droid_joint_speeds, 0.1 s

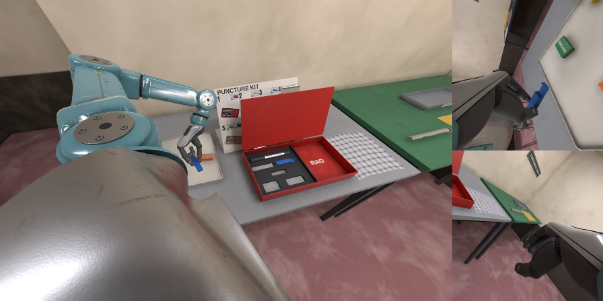R joints 57 62 -64 121 -160 57 -116, 540 -251 174, 34 3 -94, 94 9 34, 37, tips 15 21 124, 21 73 125, 4 73 125. L joints 91 98 -109 113 -66 99 3, 192 415 129, 0 -48 -88, 100 0 0, 6, tips 15 -32 124, 15 -60 126, 7 -44 63. Torso joints 328. Base. Head 57 49. Camera 103 65 581, 36 55 -75, 84 -54 0

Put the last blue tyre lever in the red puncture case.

[0.00, 0.00, 0.00, 0.00, 0.00, 0.00, 0.00, 0.61, 0.000, 0.000, 0.000, 0.000, 0.000, 0.000, 0.000, 0.000, 0.000, -0.06, -0.21, 0.08, 0.59, -0.21, 0.02, 0.22, 1.00, 0.000, 0.000, 0.000, 0.000, 0.000, 0.000, 0.000, 0.000, 0.000, 0.000, 0.000, 0.000, 0.00, 0.00, 0.00]
